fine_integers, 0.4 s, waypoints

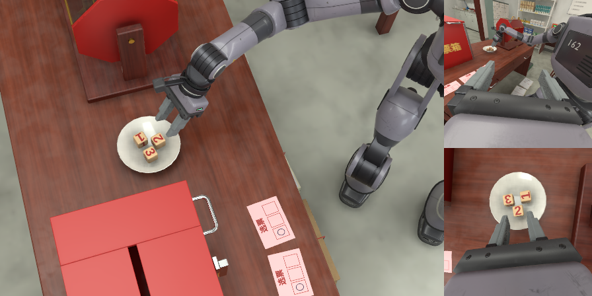R 491 -635 841, 44 -26 -86, -50 -87 0, 38. L 435 105 1062, -26 -96 -14, -96 27 -5, 94. Camera 1105 -248 2222, -40 -16 -90, -46 89 4
49148,-63519,84137,28034,-7470,7691,3783,43485,10515,106174,10668,-14652,9930,9400

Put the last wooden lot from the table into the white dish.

44295,-60728,90065,28060,-7475,7628,3783,43476,10512,106197,10670,-14653,9932,9400
